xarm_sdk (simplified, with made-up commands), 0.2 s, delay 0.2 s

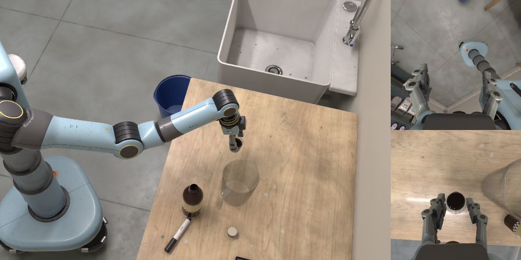R 656 -472 995, 21 -16 -96, -64 -76 -1, 46. L 268 331 1287, 0 0 -100, 0 -100 0, 104. Camera 80 -999 2307, 31 41 -85, 85 -53 5
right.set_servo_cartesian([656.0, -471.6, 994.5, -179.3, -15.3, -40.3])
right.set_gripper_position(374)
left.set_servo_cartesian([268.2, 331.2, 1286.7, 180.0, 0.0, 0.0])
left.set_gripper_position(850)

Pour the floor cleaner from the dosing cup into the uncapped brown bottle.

right.set_servo_cartesian([643.9, -481.8, 1073.0, -179.8, -16.3, -42.3])
right.set_gripper_position(338)
left.set_servo_cartesian([267.9, 331.3, 1286.8, 179.9, 0.0, 0.0])
